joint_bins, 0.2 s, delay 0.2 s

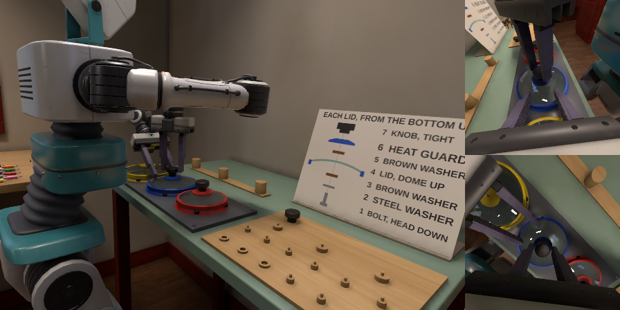R joints 88 22 -85 123 91 -95 68, 305 -43 75, -1 0 -100, 54 -84 -1, 48. L joints 64 58 -85 130 95 -40 -35, 310 17 45, -5 -77 -64, -100 6 0, 60. Torso joints 362. Base. Camera -190 -850 308, 67 71 -19, 73 -68 4

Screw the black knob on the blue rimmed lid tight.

128 128 128 128 128 127 45 96 128 128 128 128 128 128 128 119 128 128 128 128
